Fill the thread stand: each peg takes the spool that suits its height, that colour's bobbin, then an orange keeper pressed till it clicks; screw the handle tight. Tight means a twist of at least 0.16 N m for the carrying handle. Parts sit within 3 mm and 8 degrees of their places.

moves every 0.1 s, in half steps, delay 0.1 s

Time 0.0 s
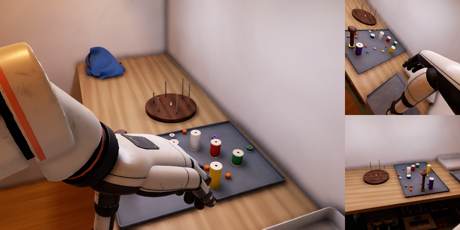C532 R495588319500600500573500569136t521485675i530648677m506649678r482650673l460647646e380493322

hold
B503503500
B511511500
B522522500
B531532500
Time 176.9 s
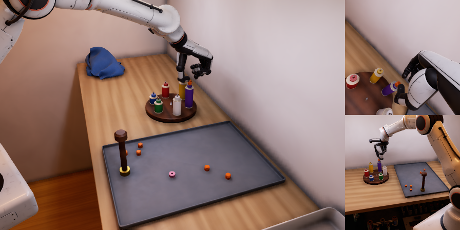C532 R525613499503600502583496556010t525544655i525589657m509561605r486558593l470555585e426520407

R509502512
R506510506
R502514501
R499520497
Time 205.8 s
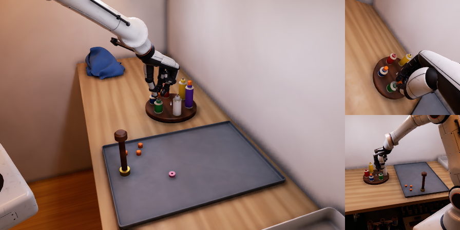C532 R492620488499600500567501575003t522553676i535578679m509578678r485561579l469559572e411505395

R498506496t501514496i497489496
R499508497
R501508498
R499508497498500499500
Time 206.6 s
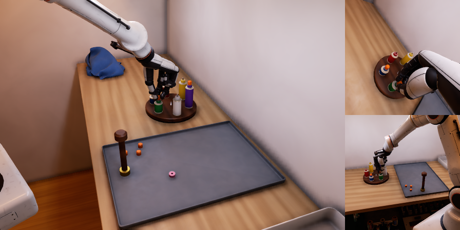C532 R491623488500600499567501575003t521553677i534577679m509577678r485561579l469559572e411506396

R499506497t503529489i496483493m499488494
R499512497r500501500
R499518497t504529489i496482493m500487494
R499522497m500488494l500500499
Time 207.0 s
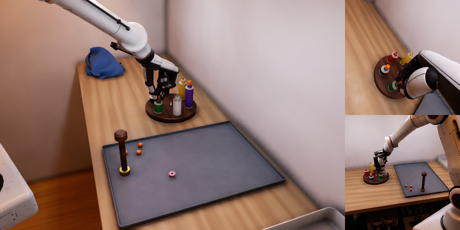C532 R491624488500600499567501575002t521553676i535576678m508576677r486561580l469560573e411506397

R500526496
R498526496t503531488i495485494
R498524496
R498516496
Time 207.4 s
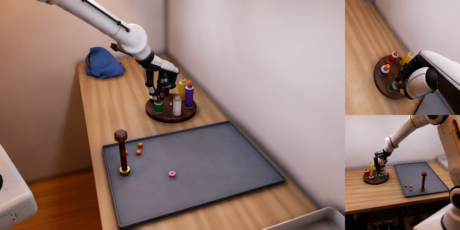C532 R492624488500600500567500575002t521553677i535576678m509576677r486561580l469560572e412507397

R498506496
R499498497
R499494497
R499492497
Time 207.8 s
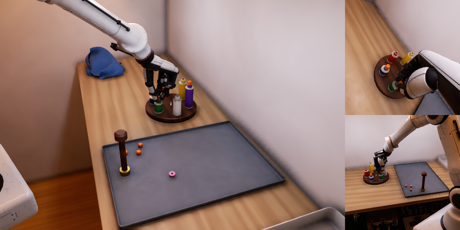C532 R491624488500600499567501575002t521553677i535576679m509577677r486561580l468560572e412506397

hold
hold
Rt502515495i498492497m499493497
Rt500499500i500499500m500499500
Ri500501500m500501500
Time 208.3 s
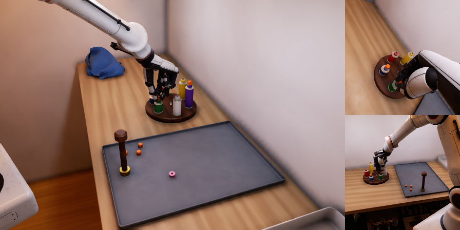C532 R491624488500600499567501575003t521553677i535577679m509577678r486561580l468560572e411506397

Rt500499500i499502500m500502500
Rt500499499i499502499m500502499
Rt500498499i499502499m500503499
Rt500493500i500512500m500508500r500497504l501498504
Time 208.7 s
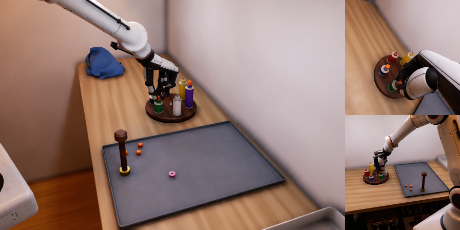C532 R491623488500600499567501575008t521551677i535580679m509580678r486561580l468560572e411506397

Rt500494500i500510499m500508500r500498504
Rt500497500i499506499m500505500r500497509l501497508
Ri499499499m500501500r500499506l500499505
R498488495i499497500l501499504
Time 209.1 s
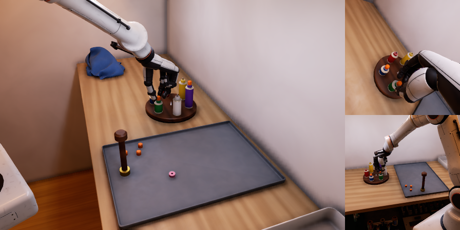C532 R492623488500600499567501575022t521545676i534589678m509587677r486558587l469556578e411506396

R498468492r500500503l501500502
R493460471500508500500r500500503l501500502
R484472436500518500500r500500503l500500502
R478492414500524500500r500500503l500500503
